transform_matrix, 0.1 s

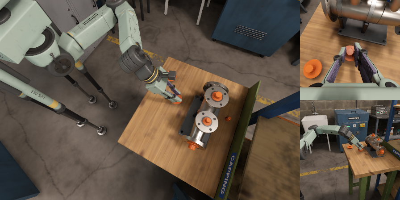R 738 26 62, 66 2 -75, 6 -100 2, 22. Camera 734 -234 610, -16 35 -92, 95 30 -5
matrix: 0.748 0.056 0.661 0.738 0.053 -0.998 0.024 0.026 0.661 0.017 -0.750 0.062; gripper: 0.022

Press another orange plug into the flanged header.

matrix: 0.794 0.119 0.596 0.748 0.208 -0.975 -0.083 0.061 0.571 0.190 -0.799 0.092; gripper: 0.012
